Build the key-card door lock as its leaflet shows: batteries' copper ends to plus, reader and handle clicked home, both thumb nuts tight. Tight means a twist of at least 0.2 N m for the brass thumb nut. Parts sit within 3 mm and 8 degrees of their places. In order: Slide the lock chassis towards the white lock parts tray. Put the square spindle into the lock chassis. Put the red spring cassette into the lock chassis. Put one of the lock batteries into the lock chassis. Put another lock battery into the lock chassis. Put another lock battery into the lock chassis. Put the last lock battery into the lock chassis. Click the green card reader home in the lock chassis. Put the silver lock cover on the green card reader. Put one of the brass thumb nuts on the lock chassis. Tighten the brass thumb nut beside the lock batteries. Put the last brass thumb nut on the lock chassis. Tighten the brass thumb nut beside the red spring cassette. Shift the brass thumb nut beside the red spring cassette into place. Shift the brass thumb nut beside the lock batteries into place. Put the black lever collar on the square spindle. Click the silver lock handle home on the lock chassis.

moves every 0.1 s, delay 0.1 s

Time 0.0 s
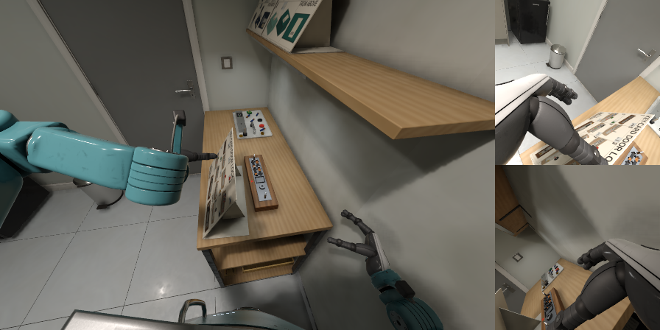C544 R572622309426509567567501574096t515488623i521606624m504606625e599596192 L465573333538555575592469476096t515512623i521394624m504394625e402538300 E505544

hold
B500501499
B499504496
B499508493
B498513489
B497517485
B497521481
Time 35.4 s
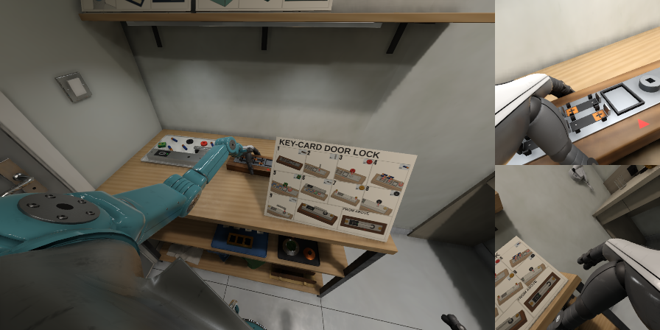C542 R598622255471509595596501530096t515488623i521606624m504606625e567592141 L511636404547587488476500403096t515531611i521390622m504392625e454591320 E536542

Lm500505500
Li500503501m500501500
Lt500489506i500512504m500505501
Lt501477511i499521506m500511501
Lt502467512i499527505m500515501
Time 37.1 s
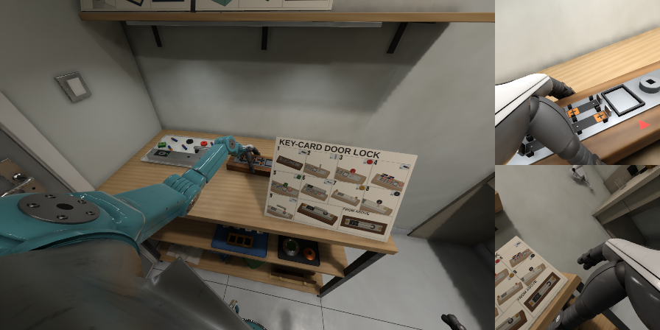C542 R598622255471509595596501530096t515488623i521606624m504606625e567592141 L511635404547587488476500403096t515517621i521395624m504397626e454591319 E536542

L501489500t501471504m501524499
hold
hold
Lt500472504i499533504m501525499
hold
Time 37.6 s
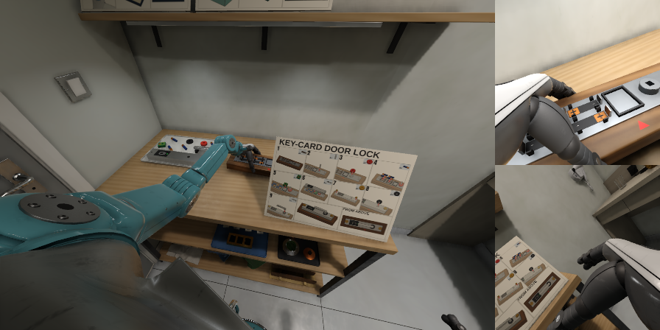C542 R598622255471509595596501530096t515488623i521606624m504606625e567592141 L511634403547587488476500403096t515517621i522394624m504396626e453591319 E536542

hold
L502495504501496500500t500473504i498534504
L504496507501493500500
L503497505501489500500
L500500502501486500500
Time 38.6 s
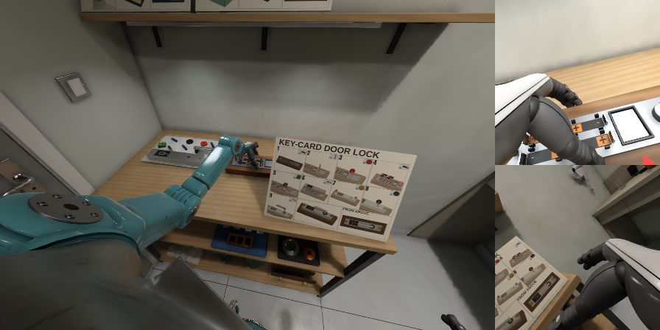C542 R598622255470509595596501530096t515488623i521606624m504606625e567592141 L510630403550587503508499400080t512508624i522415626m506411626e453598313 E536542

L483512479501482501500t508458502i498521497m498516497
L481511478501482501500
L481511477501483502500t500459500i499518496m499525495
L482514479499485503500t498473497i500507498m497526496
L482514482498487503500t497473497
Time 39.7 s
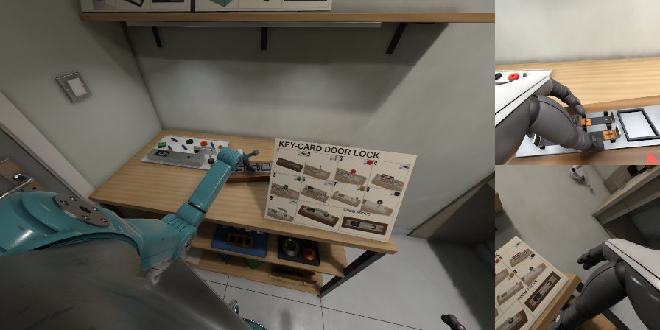C542 R598622255470509595596501530096t515488623i521606624m504606625e567592141 L501629393547586520536501407055t520490627i521434623m508405626e452607299 E536542

L497499499t496535489i501448492m497475488
L500496500498499502500t496544481i501440483m498469485
L506496499499503501500t498544475i500459483m497472487
L508498500499506500500t497521485m498484491
L509500500500509500500t499507493
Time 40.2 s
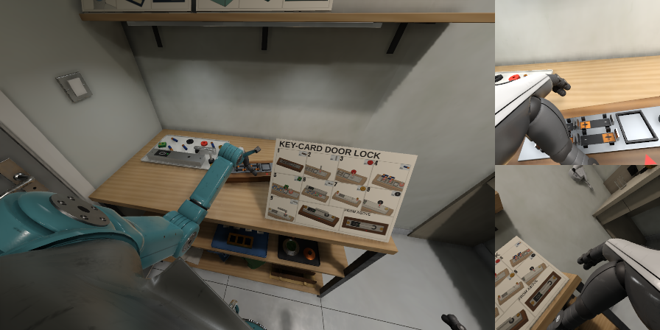C542 R598622255471509595596501530096t515488623i521606624m504606625e567592141 L503627393546587516534500406096t515536608i521371608m505373611e453606301 E536542

L510500500500510500500
L511500500500510500500
L511500500499510499500
L511500500499511499500
L511500500500511499500
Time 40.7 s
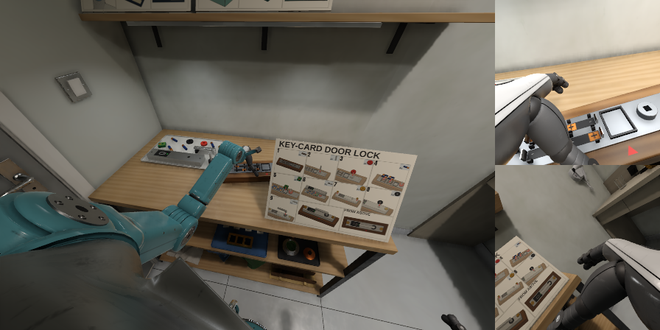C542 R598622255471509595596501530096t515488623i521606624m504606625e567592141 L509627393549587507515499401096t515537606i521370607m504370609e452604304 E536542

L511500500500511499500
L511499500500510499500
L511499500500510500500
L511500500499511500500
L511500500499511499500
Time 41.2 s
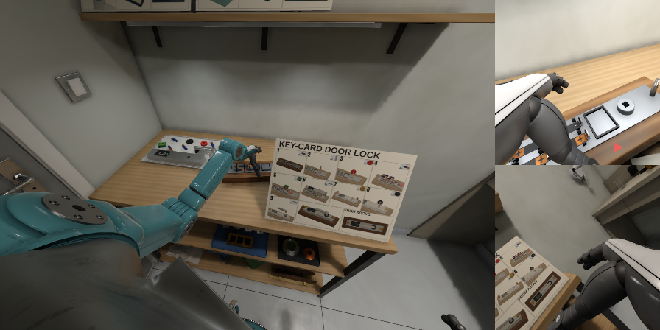C542 R598622255471509595596501530096t515488623i521606624m504606625e567592141 L515626392550586497496499400096t515537606i521370607m504370609e452601309 E536542

L510500500500510499500
L509500500500508499500
L507500500500507499500
L504499500
L501500500
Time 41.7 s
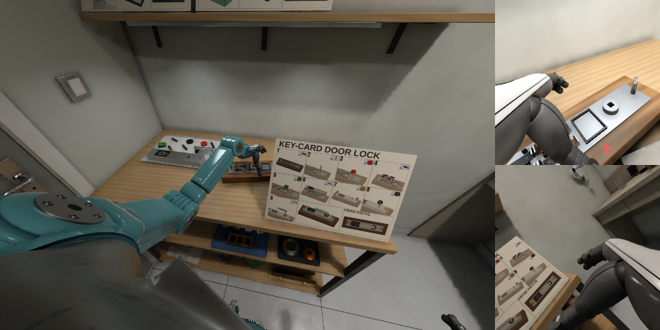C542 R598622255471509595596501530096t515488623i521606624m504606625e567592141 L519626392551586490482499402096t515537606i521370607m504370609e453598312 E536542

hold
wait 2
L505509500499502498500
L510517501499504496500
L513522502499504495500
L514522502500504494500
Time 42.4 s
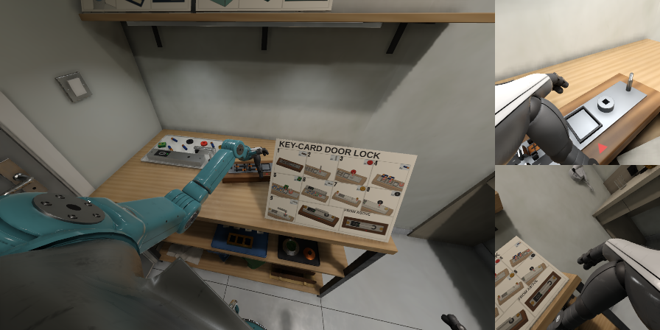C542 R598622255471509595596501530096t515488623i521606624m504606625e567592141 L523633393555583486477498403096t515537606i521370607m504370609e455598312 E536542

L516519501500504495500
L518514501500503497500
L519509501
L521509501t498499501
L521508502501499500500t496499501
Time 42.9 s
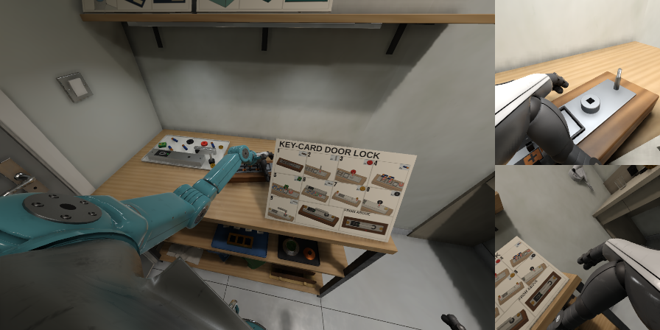C542 R598622256471509595596501530096t515488623i521606624m504606625e567592142 L532637393557580483473498404096t519537606i521370607m504370609e463595315 E536542

L519506505501498499500
L511506508501495499500t494499501
L503506512502492500500t493499501
L498507514502491500500t492498501
L496507514502491500500t490498501
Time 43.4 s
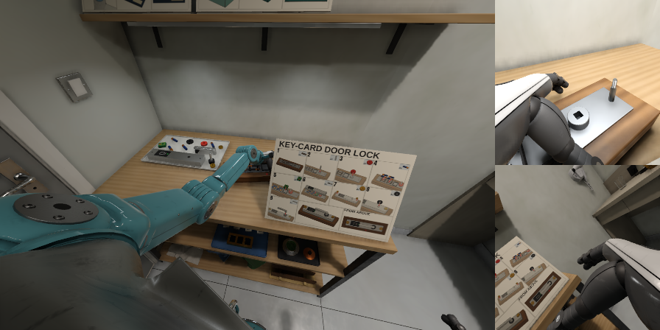C542 R598622256471509595596501530096t515488623i521606624m504606625e567592142 L536637398559580488484497401096t521538605i521370607m504370609e468592317 E536542

L494507515502490500500t489498501
L493508516503490500500t487497502
L493509517503490500500
L493509516503490501500t485496503
L493510514503490501500t484496503
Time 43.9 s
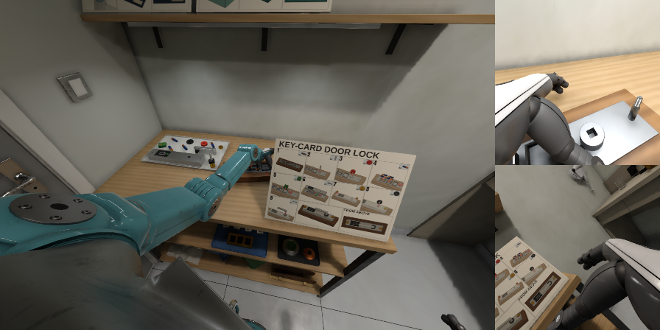C542 R598622256471509595596501530096t515488623i521606624m504606625e567592142 L534636404561579497500496400096t521538604i521370607m504370609e471590318 E536542

L493510513504489501500t483495503
L492511515504489501500t482495503
L492512517504489502500t482494504
L491512519505488502500t482493504
L491513518505488502500t482493504
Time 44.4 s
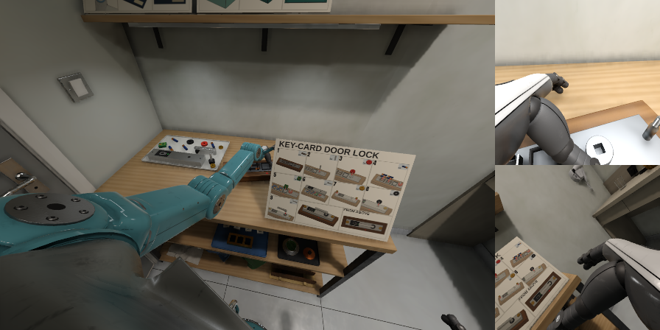C542 R598622256471508595596501530096t515488623i521606624m504606625e567592142 L532635410561579507518495402096t518538604i521370607m504370609e474589319 E536542

L492513517505489502500
L492514515504490503500t483492505
L493514512
hold
Lt486491506
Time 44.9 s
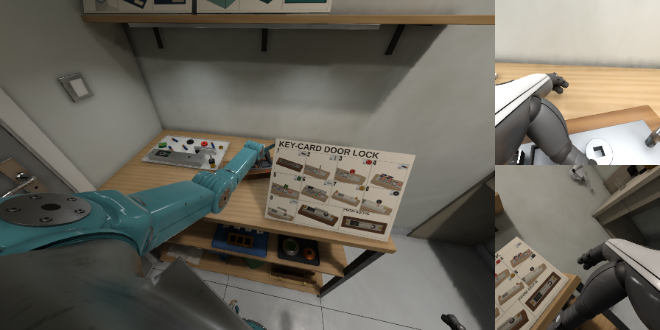C542 R598622256471508595596501530096t515488623i521606624m504606625e567592142 L531635414560579513528494404096t514538604i521370607m504370609e477585320 E536542

hold
hold
L492504502t497497503i500506505m500506505
L490492496t500498502i500512509m500511509e486525484
L488481491505498502500i500512510m500512510e479525485
L489473485t500500501i500512509m500512509e477521487
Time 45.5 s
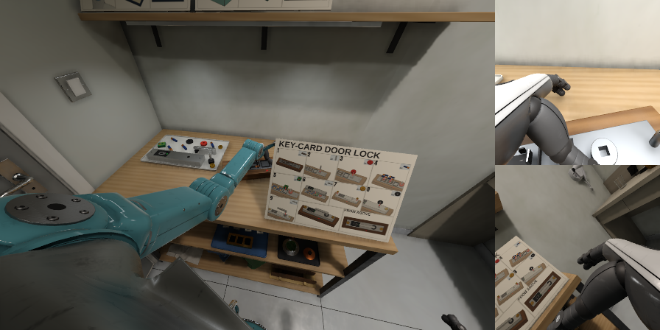C542 R598622255470509595596501530096t515488623i521606624m504606625e567592140 L527631410558580516530497405096t514536606i521380615m504379616e472592314 E536542

L484473483503499499500t501500500i500512508m500512508e476518487
L478479483i500513507m500513506
L473482485501499498500i500513506m500513504
L472483485501499497500i500513503m500512502
L471484485i500510502m500510501
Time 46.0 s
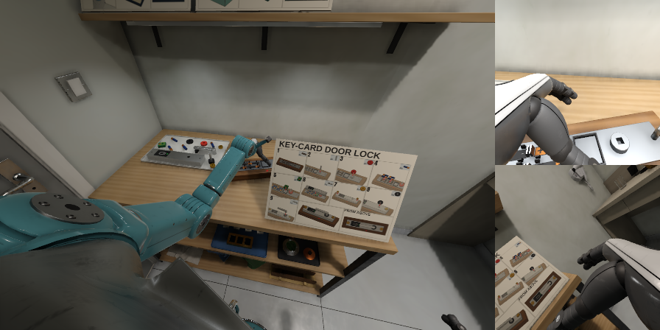C542 R598622255470509595596501530096t515488623i521606624m504606625e567592141 L516620402559578520532500405096t515536606i521398625m504398625e460601308 E536542

L471484485501499498500i500509500m500512500
L471485485501499498500i500511500m500512500
L472487486500499498500i500511500m500512500
L472489488500499498500i500512500m500512500
L471492490501499497500i500512500m500512500
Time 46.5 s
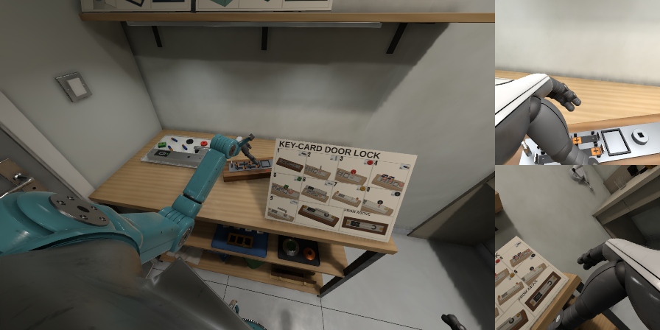C542 R598622255470509595596501530096t515488623i521606624m504606625e567592141 L502612395562575522534500406096t515536606i521415626m504415625e448605302 E536542

L471496492501499497500i500512500m500512500
L472500494i500511500m500511500
L473502495500499498500t500492506i500504499m500501499
L473503496501499498500t500498502i500502500m500501500
L473504496501499497500t500494506i500502500m500502500
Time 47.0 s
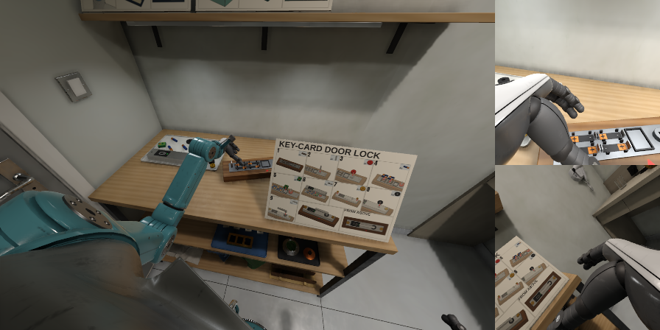C542 R598622255470509595596501530096t515488623i521606624m504606625e567592141 L487611391565572524536500407090t515532609i521427625m504426625e437607295 E536542

L473504496t500492507
L474504496500499498500
L478503497501499498500t500493504
L486502498t500491504
Lt500488506
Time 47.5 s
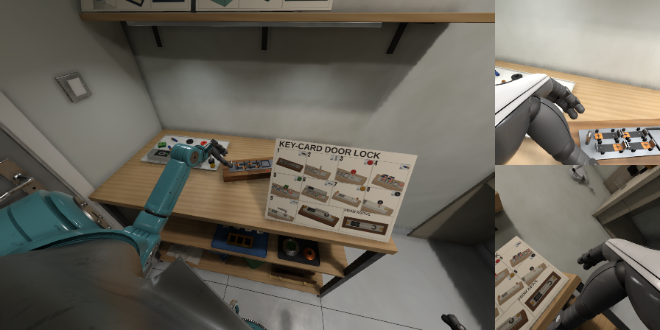C542 R598622255470509595596501530096t515488623i521606624m504606625e567592141 L475613390567569526537500407078t515522617i521430625m504430625e430607290 E536542

hold
Lt500493504
Lt500491503
Lt500490502
Lt500490501
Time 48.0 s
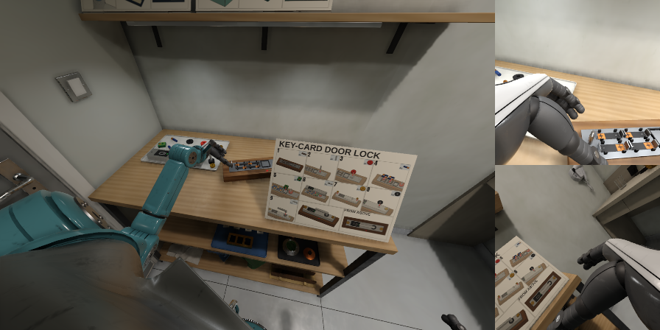C542 R598622255471509595596501530096t515488623i521606624m504606625e567592141 L475613390567570526537500407062t515507624i521430625m504430625e430607290 E536542

Lt500490500
Lt500489500
Lt500488500
Lt500488500
Lt500487500
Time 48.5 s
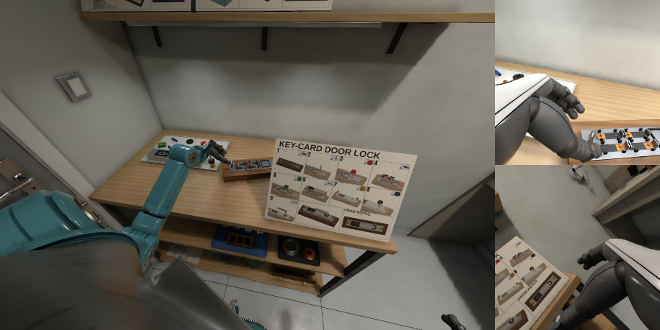C542 R598622255471509595596501530096t515488623i521606624m504606625e567592141 L475613390567570526537500407046t515491625i521430625m504430625e430607290 E536542

Lt500487500
Lt500491499i500506499m500503499
Lt501479495i500515496m500508498
L500501500t500497500i501500500m500501500
L502504501t500496500i500499500m500500501
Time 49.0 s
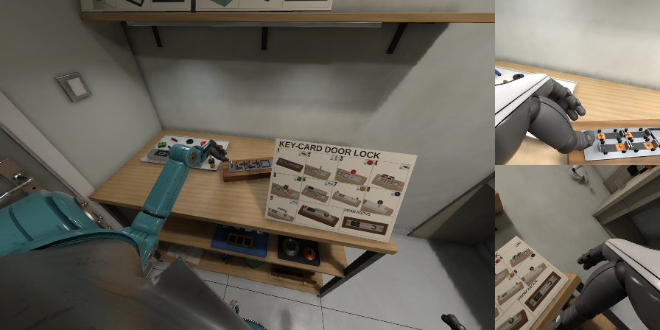C542 R598622255471509595596501530096t515488623i521606624m504606625e567592141 L475613390567570526537500407018t516470622i521439623m504435624e430607290 E536542

L503507501t499506502i500491502m500496501
L504508502
L503508502m500498500
L503507502
L503507501500499500500
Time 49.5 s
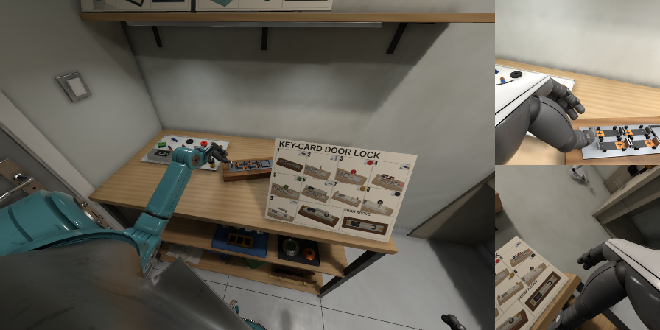C542 R598622255471509595596501530096t515488623i521606624m504606625e567592141 L477617391567570526537500407030t515476624i521431625m504431625e431608289 E536542

L504508501
L504509502
L505510502
L506511502
L507512503
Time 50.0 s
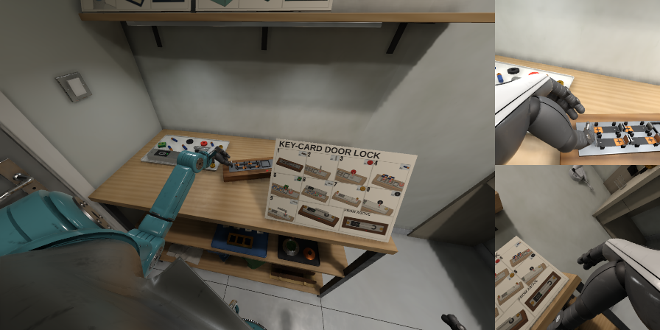C542 R598622255471509595596501530096t515488623i521606624m504606625e567592141 L479622391567570527538500407030t515476624i521431625m504430625e434609289 E536542

L506511503
hold
hold
hold
Lt500496500i500503500m500504500
Lt500495500i500504500
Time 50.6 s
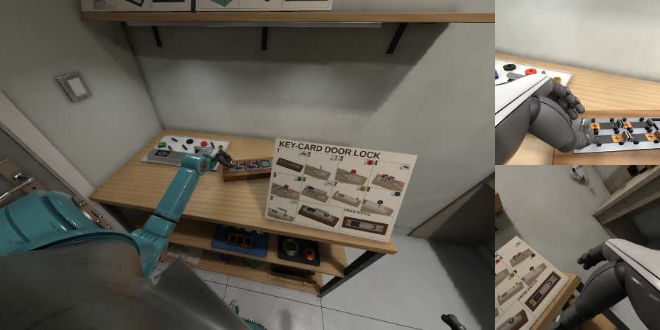C542 R598622255471509595596501530096t515488623i521606624m504606625e567592141 L481624392567570527538500407029t515475624i521431625m504431625e435609289 E536542

Lm500504500
Lt500496500i500504500m500505500
Lt500496500i500504500
Li500504500m500505500
Lt500497500i500504500m500505500
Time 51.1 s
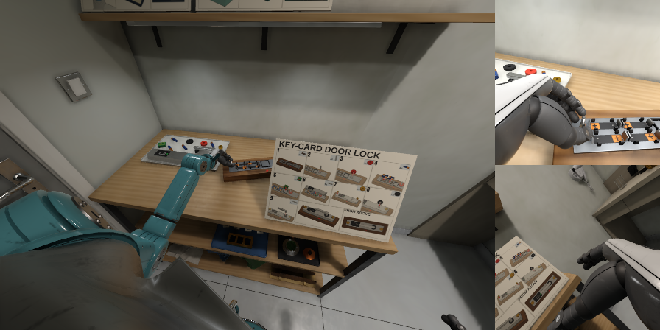C542 R598622255471509595596501530096t515488623i521606624m504606625e567592141 L481624392567570527538500407016t515469624i521437625m504438625e435609289 E536542

Lt500496500i500504500m500505500
Li500504500m500505500
Lt500496500i500504500m500505500
Lt500496500i500505500m500505500
Lt500501500i500505500m500505500
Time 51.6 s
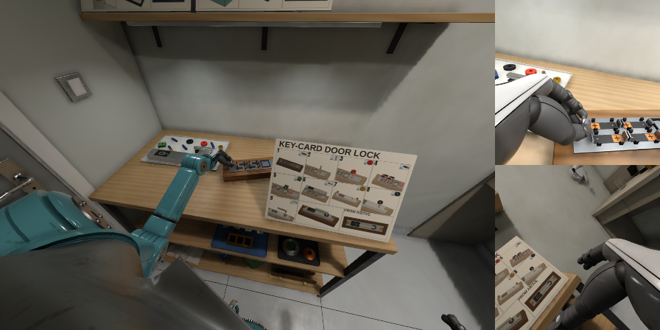C542 R598622255471509595596501530096t515488623i521606624m504606625e567592141 L481624392567570527538500407006t515465625i521443625m504445625e435609289 E536542

Li500505500m500500499
Lt500499499i500504500m500501499
Lt501486496i500506497m500505498
Lt503473490i499514493m500509496
Lt503472489i499515492m501510496
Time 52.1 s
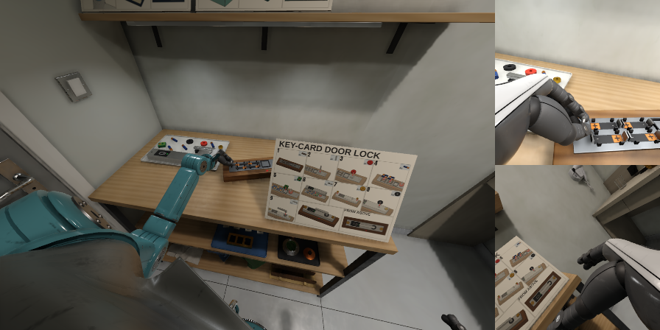C542 R598622255471509595596501530096t515488623i521606624m504606625e567592141 L481624392567570527538500407000t516462624i521449625m504446625e435609289 E536542

Lm501510495
Lt501476489m501511494
Li494510495
hold
Lt501473487i494512494m501513493
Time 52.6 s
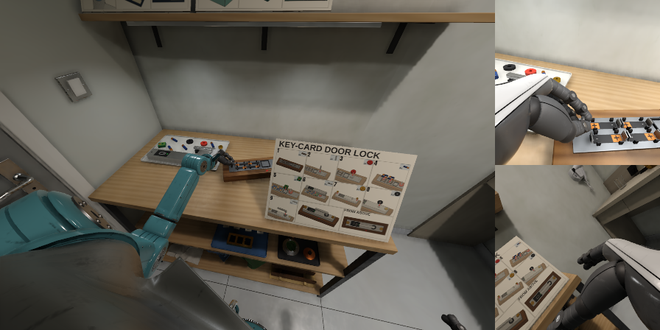C542 R598622255471509595596501530096t515488623i521606624m504606625e567592141 L481624392567570527538500407000t517460624i523450624m504446625e435609289 E536542

L499501500t502470484i496516491m501514492
Lt503467482i497519489m501516491
L497501494
L496501487t501468483i499516491
L495500483500499499500t499469483e493503485
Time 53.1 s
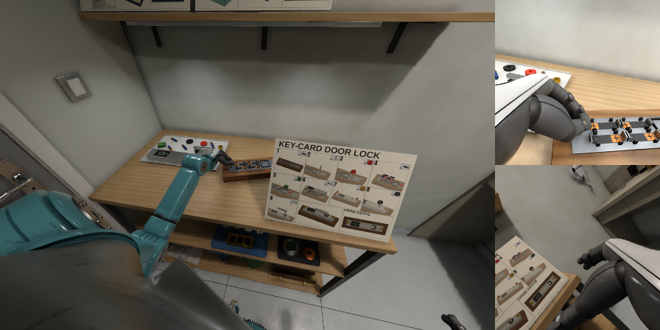C542 R598622255471509595596501530096t515488623i521606624m504606625e567592141 L481624390566570527538500407000t520459623i521452623m506446625e435610287 E536542

L493500482e492503484
L489501483499498500500t501471483i499514492m499518491e491502484
L485502485i499515492m499514493e490501485
L482502487i499515492
L480503488499499500500t509473485i499514492m501515492
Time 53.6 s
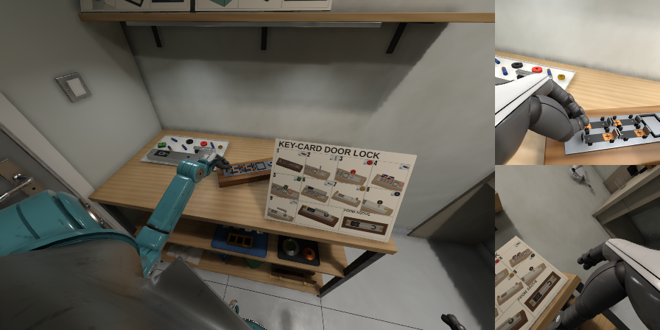C542 R598622255470509595596501530096t515488623i521606624m504606625e567592141 L477624383566569529539500408000t511452620i520457621m501447626e431611281 E536542

L480503489
L479503490i499513492
L486501494499499501500m502515492
L492501497
hold
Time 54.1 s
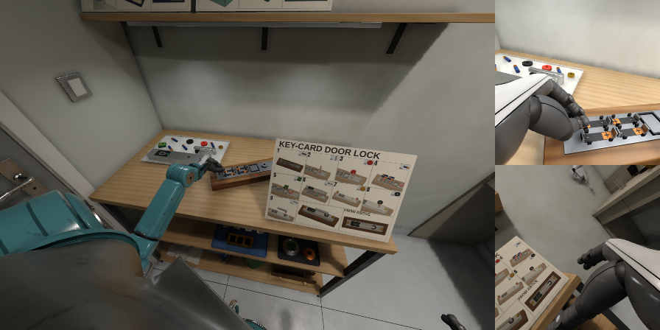C542 R598622255470509595596501530096t515488623i521606624m504606625e567592141 L472624380566569529541500409000t512451620i520457621m507447626e428611276 E536542

hold
L488501497
L480501494
L474501491
L471502490499500500500
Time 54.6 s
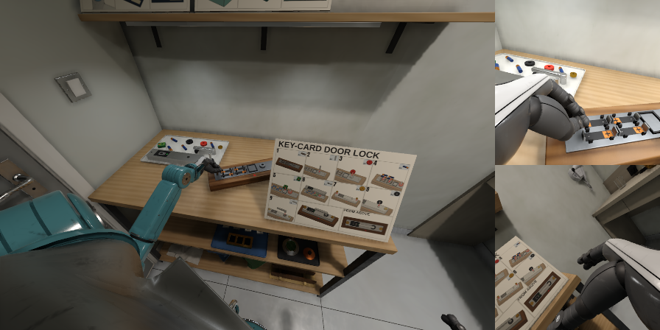C542 R598622255470509595596501530096t515488623i521606624m504606625e566592141 L467624378566569529540500408000t512451620i520456621m508446627e424610274 E536542

L471502490499501500500
L471502490
L471502490500500501500
L472502490500500501500
L472502490
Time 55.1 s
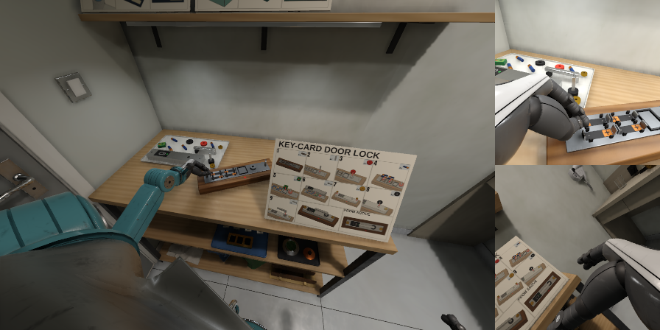C542 R598622255470509595596501530096t515488623i521606624m504606625e567592141 L456624374567569528539500408000t512451620i520456621m508446627e415606268 E536542

L472502489
L472502489499500500500
L472503488499501501500
L472503488
L472503487
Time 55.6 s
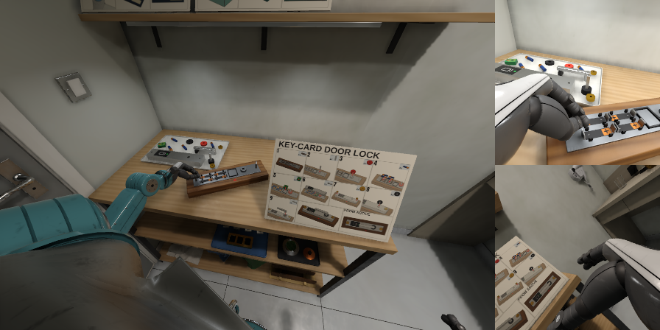C542 R598622255470509595596501530096t515488623i521606624m504606625e567592141 L446624369567569527537500407000t511450620i520457621m508447627e407601262 E536542

L472503486499500500500
L472503485499501500500
L473503485
L473503485499500501500
L474503484499501501500i499513493
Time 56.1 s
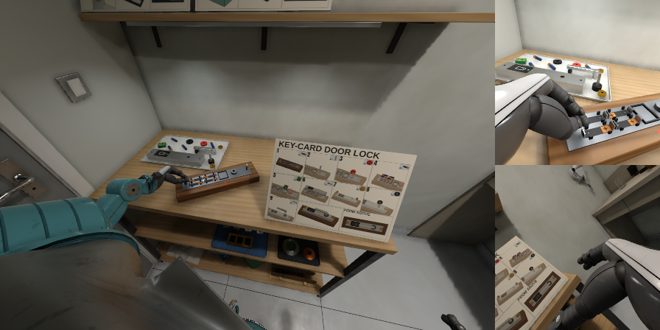C542 R598622255470509595596501530096t515488623i521606624m504606625e566592141 L435624363567569525535500406000t511450620i520457621m509446627e400595255 E536542

L474503483
L474503484499501500500
L475503485499501500500
L481503489
hold
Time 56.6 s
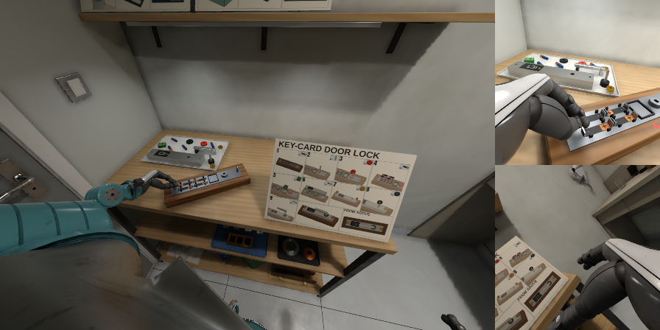C542 R598622255470509595596501530096t515488623i521606624m504606625e567592141 L427624357568569523532500405000t511449620i520458621m509446627e396589250 E536542

hold
hold
hold
L485504496499500500500
L476504494
L469504494499500501500
